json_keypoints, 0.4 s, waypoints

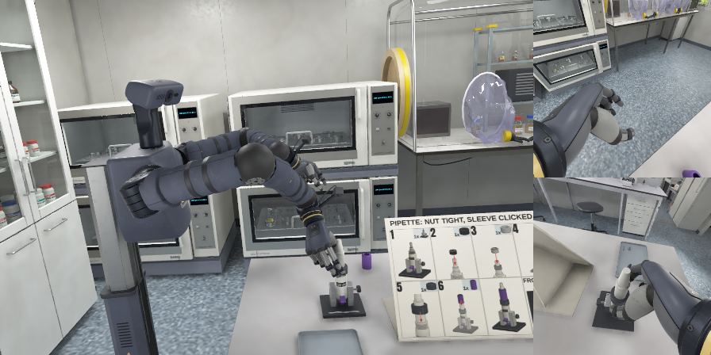R 571 -258 1030, 44 -14 -88, -30 -95 0, 48, tips 15 15 125, 24 78 125, 6 78 125, -10 40 63, -22 40 56. L 610 170 1142, 53 -22 -82, -38 -92 0, 32, tips 15 -14 125, 15 -79 126, 6 -44 74, -9 -41 66, -21 -39 59. Base. Camera 358 -1232 1554, 3 97 -25, 100 -6 -8
{"right": {"points": [517.6, -241.2, 1135.9, 581.1, -225.4, 1029.7, 560.7, -290.4, 1029.7], "thumb": [15.3, 15.0, 124.6], "index": [23.9, 77.9, 125.0], "middle": [6.5, 78.3, 125.1], "ring": [-10.0, 40.5, 62.6], "little": [-21.6, 39.8, 56.0]}, "left": {"points": [546.6, 196.2, 1240.4, 600.3, 145.5, 1142.3, 620.3, 193.7, 1142.2], "thumb": [15.0, -14.2, 124.5], "index": [15.3, -79.3, 125.9], "middle": [6.4, -43.6, 74.0], "ring": [-9.5, -40.6, 66.2], "little": [-21.5, -39.4, 59.1]}, "base": [0.0, 0.0, 0.000]}

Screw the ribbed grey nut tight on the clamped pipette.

{"right": {"points": [523.7, -289.9, 1134.8, 553.2, -230.1, 1029.4, 589.4, -287.9, 1028.8], "thumb": [15.6, 14.8, 124.6], "index": [23.9, 78.1, 125.1], "middle": [6.6, 79.2, 125.1], "ring": [-10.0, 40.8, 65.5], "little": [-21.6, 39.8, 58.0]}, "left": {"points": [546.8, 194.9, 1240.6, 600.5, 144.3, 1142.5, 620.6, 192.6, 1142.5], "thumb": [15.4, -14.2, 124.8], "index": [15.4, -79.5, 125.9], "middle": [6.4, -43.6, 74.1], "ring": [-9.5, -40.6, 66.4], "little": [-21.3, -39.7, 58.5]}}
